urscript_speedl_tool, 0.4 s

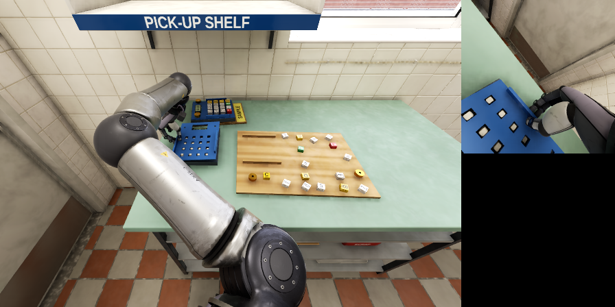R -198 421 501, 25 97 1, -97 25 -1, 7, tips 12 28 104, 19 48 105, 5 47 104, -8 37 46. Base. Head -67 45. Camera 464, 0 70 71, 100 0 0

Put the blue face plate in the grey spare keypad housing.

speedl(in_tool([-0.001, 0.001, 0.000, 0.00, 0.00, 0.00]), a=5)
rq_move(172)
set_thumb([0.002, -0.015, 0.000])
set_index([0.000, 0.008, 0.000])
set_middle([0.000, 0.010, 0.000])
set_ring([0.000, -0.007, 0.017])
set_base([0.000, 0.000, 0.000])
set_head([0.00, 0.00])
